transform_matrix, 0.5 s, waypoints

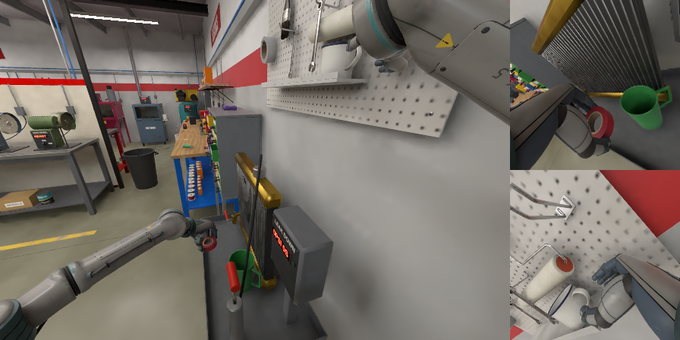R 623 -126 910, 95 31 -5, 31 -95 -1, 52, tips 15 14 122, 21 81 123, 4 82 123, -13 82 120, -27 83 106. L 651 303 276, 10 -5 -99, -96 24 -11, 55, tips 15 -13 122, 21 -83 123, 5 -83 123, -12 -76 119, -27 -78 107. Head 11 23. Camera 141 18 822, 90 18 -39, 19 -98 0
right matrix: 0.048 0.310 0.950 0.623 0.008 -0.951 0.310 -0.126 0.999 -0.007 -0.048 0.910; gripper: 0.052; thumb: 0.015 0.014 0.122; index: 0.021 0.081 0.123; middle: 0.004 0.082 0.123; ring: -0.013 0.082 0.120; little: -0.027 0.083 0.106
left matrix: -0.245 -0.964 0.103 0.651 -0.969 0.240 -0.052 0.303 0.026 -0.113 -0.993 0.276; gripper: 0.055; thumb: 0.015 -0.013 0.122; index: 0.021 -0.083 0.123; middle: 0.005 -0.083 0.123; ring: -0.012 -0.076 0.119; little: -0.027 -0.078 0.107
head: 0.192 0.399

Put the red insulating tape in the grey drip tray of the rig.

right matrix: 0.047 0.310 0.950 0.623 0.008 -0.951 0.310 -0.126 0.999 -0.007 -0.048 0.910; ring: -0.013 0.081 0.119; little: -0.027 0.082 0.106
left matrix: -0.139 -0.990 0.012 0.691 -0.990 0.139 0.015 0.289 -0.016 -0.010 -1.000 0.076; gripper: 0.040; thumb: 0.015 -0.024 0.120; index: 0.020 -0.075 0.123; middle: 0.005 -0.077 0.122; little: -0.027 -0.078 0.108
head: 0.191 0.398
